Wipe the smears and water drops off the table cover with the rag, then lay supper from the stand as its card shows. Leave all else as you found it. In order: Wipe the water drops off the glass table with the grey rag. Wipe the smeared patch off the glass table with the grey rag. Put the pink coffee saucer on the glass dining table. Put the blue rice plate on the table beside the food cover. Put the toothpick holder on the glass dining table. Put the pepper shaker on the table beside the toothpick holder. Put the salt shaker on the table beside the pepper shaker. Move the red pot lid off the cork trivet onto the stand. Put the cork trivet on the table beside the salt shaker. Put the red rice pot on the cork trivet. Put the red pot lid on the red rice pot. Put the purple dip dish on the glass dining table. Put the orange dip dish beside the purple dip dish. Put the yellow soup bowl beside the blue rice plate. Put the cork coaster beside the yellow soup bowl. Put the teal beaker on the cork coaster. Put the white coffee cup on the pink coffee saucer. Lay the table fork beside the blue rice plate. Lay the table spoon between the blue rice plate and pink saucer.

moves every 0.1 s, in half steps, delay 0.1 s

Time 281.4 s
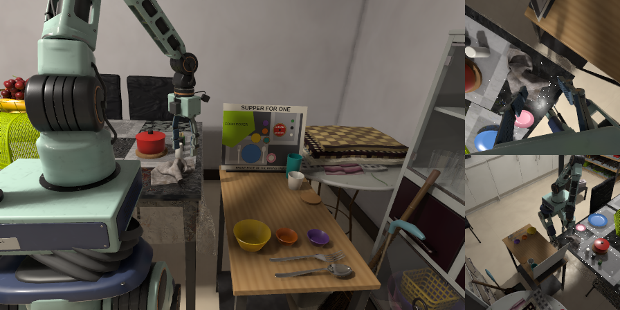C524 R467591463500600500580500440077e420458422

R577508427500496500500
R581508429498496499500
R581510432
R582510433498496499500
R584512435
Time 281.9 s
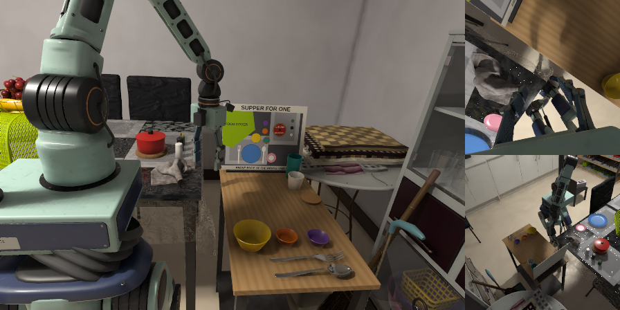C524 R488593444500600500582500442077e434457420

R584512437500496500500
R586512439
R586512442498496499500
R587514443
R588514446498498499500
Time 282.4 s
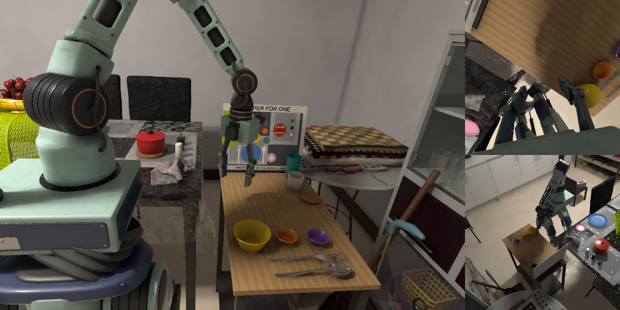C524 R512596427499600500584500446077e452461420

R589516444501496498500e567530499
R589516447501496498500e568534494
R592516447e569536490
R594516448498498499500
R594516448501496498500
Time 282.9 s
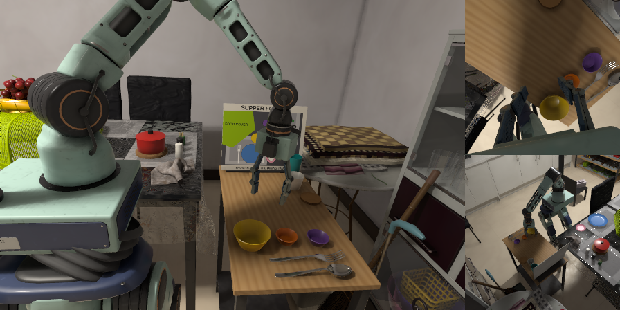C524 R536600412499600500585500448077e471470418

R592518450501496498500
R591518448
R586516454500498497500
R577514458500496497500
R558510468
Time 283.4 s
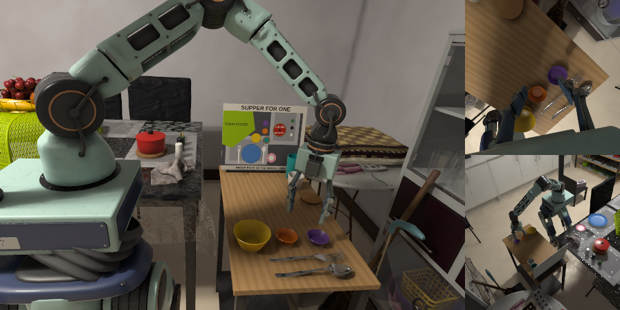C524 R561605398499600500587500450077e489483412

R539506478
R519502490
R505502497
hold
hold
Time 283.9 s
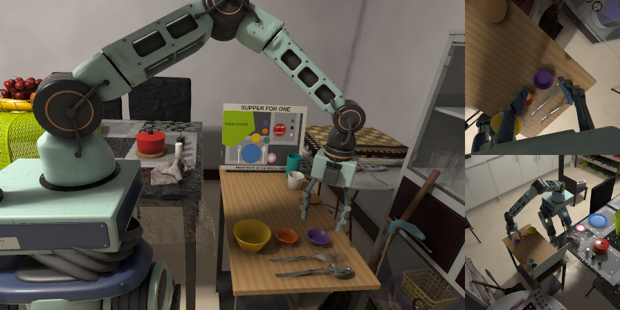C524 R568606394500600500587500451077e496489408

hold
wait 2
R500518497
R501538496
R501544496e516528503
R500538497e513524503
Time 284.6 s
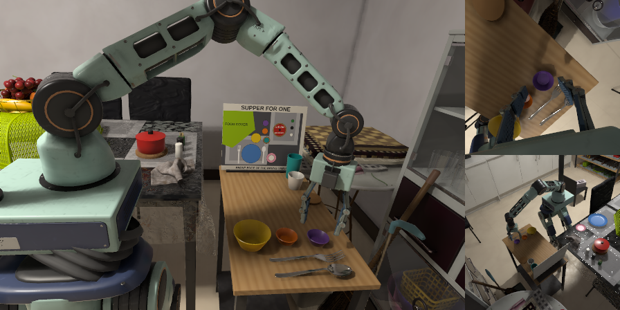C524 R568609394500600500587500451077e497490408

R498532499e510518501
R500530500e510518501
R503518500e507512501
R500506500e503504500
hold
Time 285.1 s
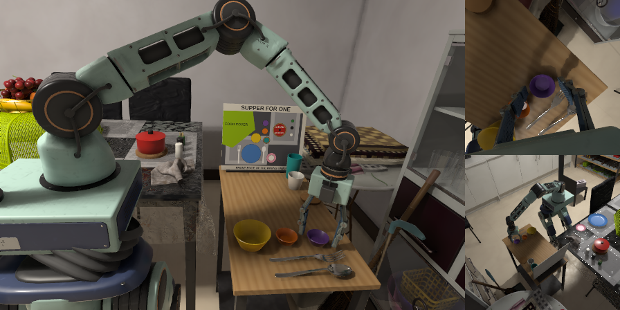C524 R568618394500600500587500451077e499496409

R497500500500500500468
hold
R500500500
hold
hold
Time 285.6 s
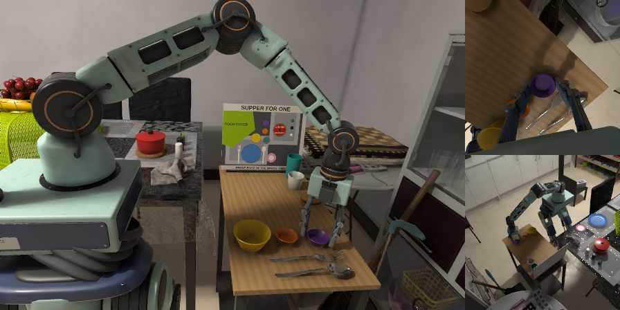C524 R568618394500600500587500451058e499495409

hold
R500496500
R500476500
R500454500
R502446501
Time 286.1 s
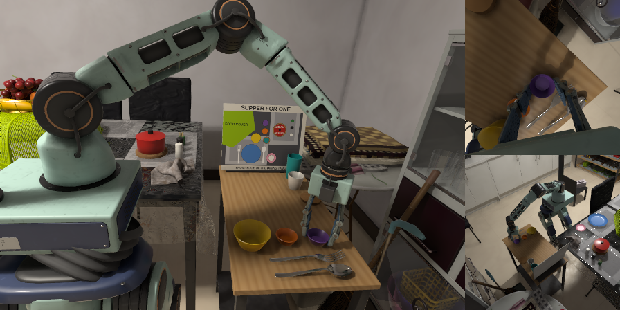C524 R568618393500600500587500451057e499494409

R500456500
R500474500
hold
hold
hold
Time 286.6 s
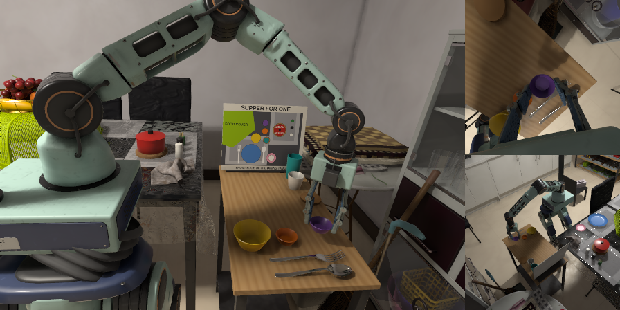C524 R568607394500600500587500451057e496489408

R480494514
R454490532
R432486550
R417484561e439454538
R406480568e430452540
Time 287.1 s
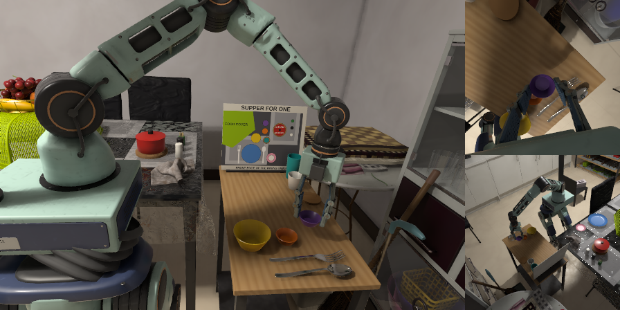C524 R559606400501600500587499451057e489483412

R402480569e425454533
R401480571e424456528
R401480571e423460524
R401480571e424462519
R398482571e422466515
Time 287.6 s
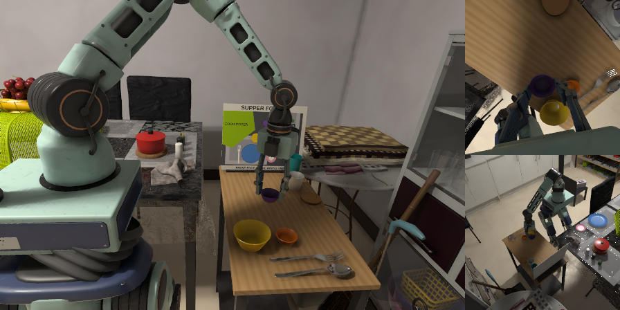C524 R533600419501600500587499451057e469470420

R401482571e422470512
R401482571
R403482572
R401482574
R403484572499498502500
